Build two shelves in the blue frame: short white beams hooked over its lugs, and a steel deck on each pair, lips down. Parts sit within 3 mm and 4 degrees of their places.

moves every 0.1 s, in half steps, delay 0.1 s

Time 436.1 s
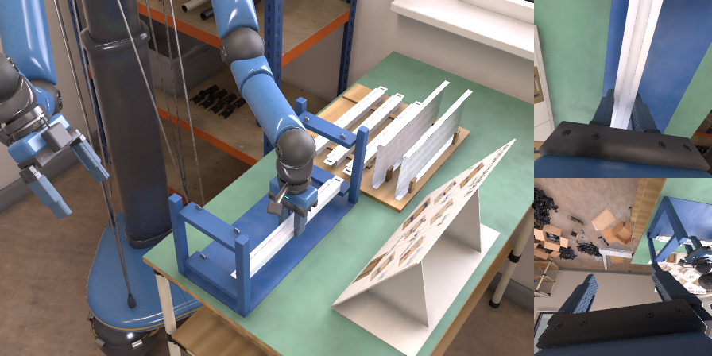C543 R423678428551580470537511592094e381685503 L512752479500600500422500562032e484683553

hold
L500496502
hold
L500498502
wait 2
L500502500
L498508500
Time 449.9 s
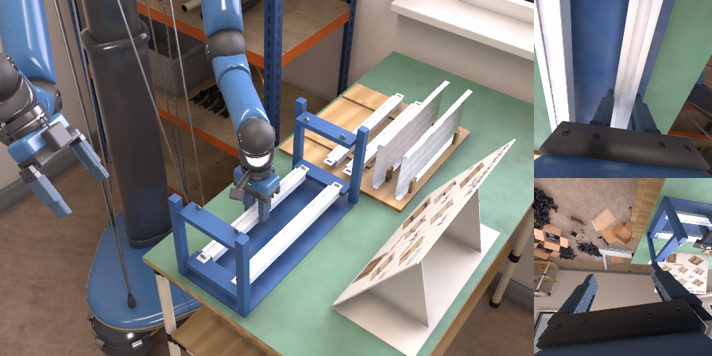C543 R423678428551580470537511592094e381685503 L493758494500600500422500562044e473694571

hold
hold
L500488502
L500466502
L509442505498500498500
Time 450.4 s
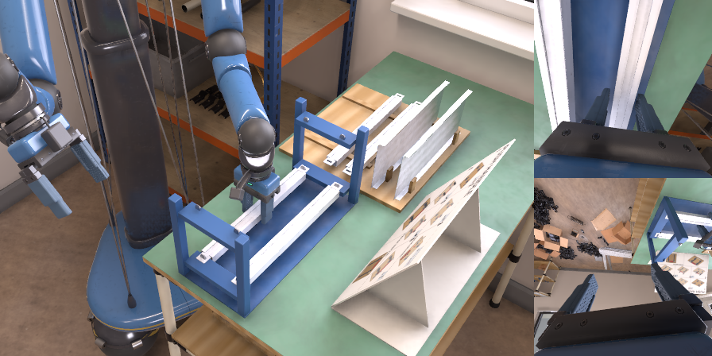C543 R423678428551580470537511592094e381685503 L493757494500600500422500562046e473694572

L526420511497500496500
L547408520495500495500
L566404527491500491500
L579406531488498489500
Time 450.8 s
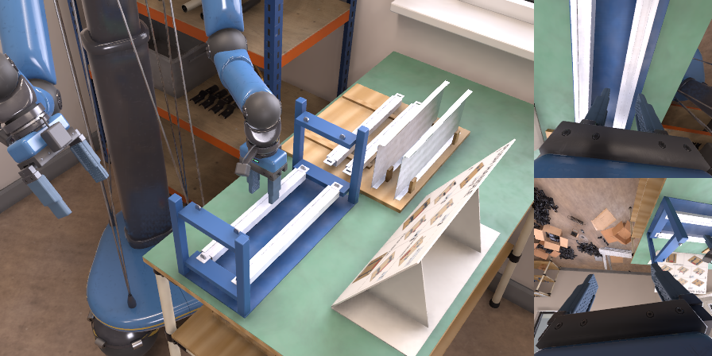C543 R423678428551580470537511592094e381685503 L498740496503600497422504562046e474694574

L585408533488498488500
L589410532486500486500
L593414531484500484500
L598424537484498486500
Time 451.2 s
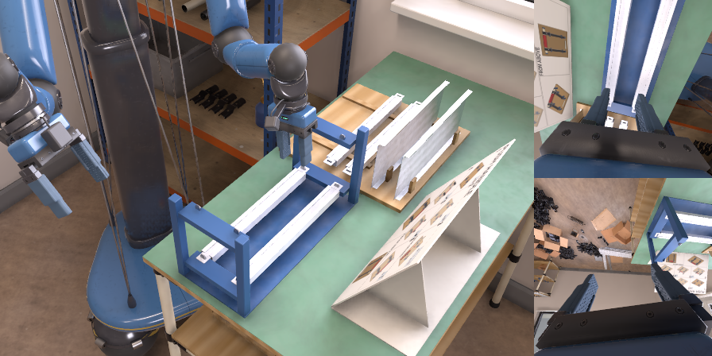C543 R423678428551580470537511592094e381685503 L517720503512598486422518560046e478695577

L603434542484498488500
L604454552490500489500
L606482564
L603504572504500499500
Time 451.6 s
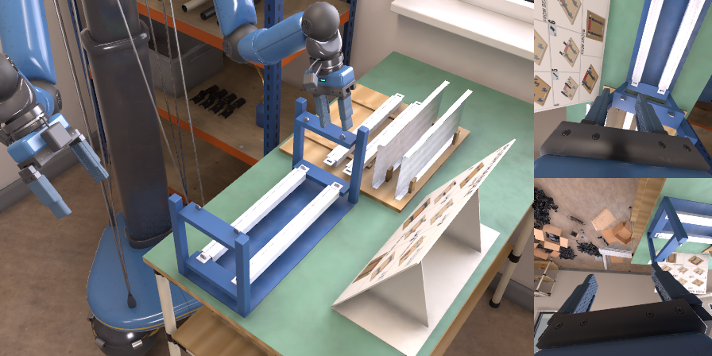C543 R423678428552580470537511592094e381685503 L542705515521595476424532557046e487694579

L601518575509500505500
L599526575511500507500
L596530578513500508500
L594530580516500510500
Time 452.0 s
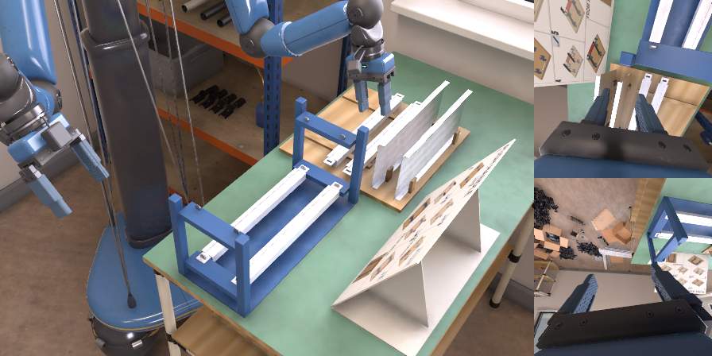C543 R423678428551580470537511592094e381685503 L564709532517597482423525559046e498691581

L594530582516500512500
L588532579518500514500
L576534570518500516500
L558532553514500514500
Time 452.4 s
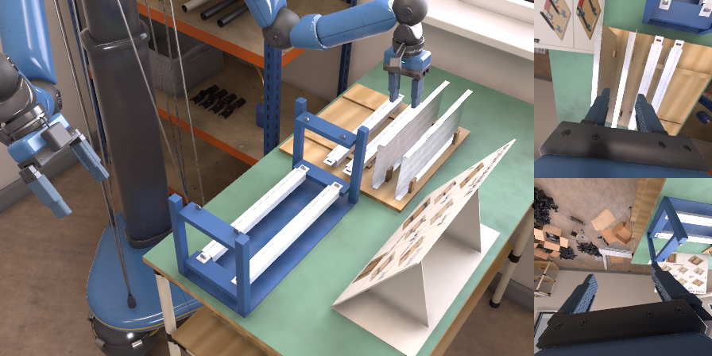C543 R423678428551580470537511592094e381685503 L584716550506600494422509562046e513684582

L535532533509500509500
L517524518507500505500
L505510505
hold
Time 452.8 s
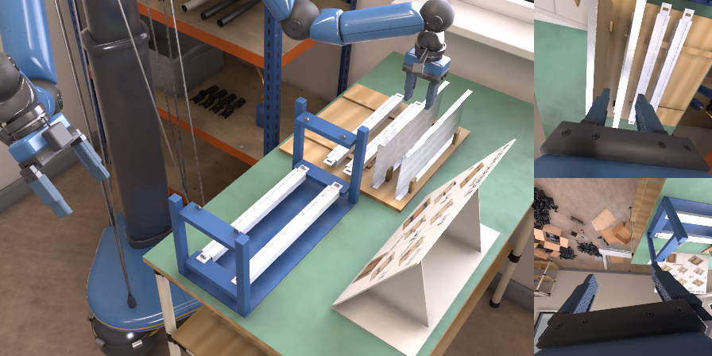C543 R424678428551580470537511592094e381685503 L592723557499600500422499562046e518680582

hold
hold
L500522500
L500544500
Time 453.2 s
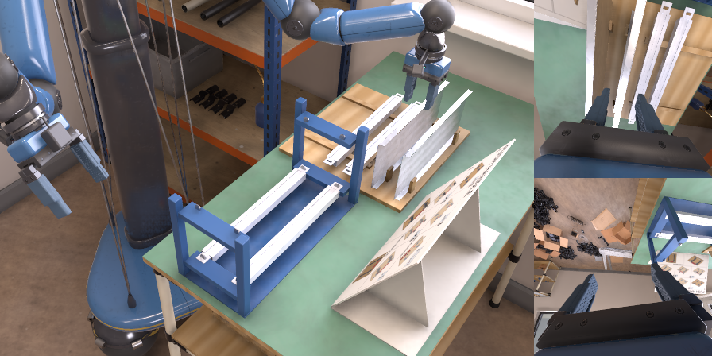C543 R423678428551580470537511592094e381685503 L591723556500600500422500562046e518680582

L500552500
L500552500
L498548500
L498540500
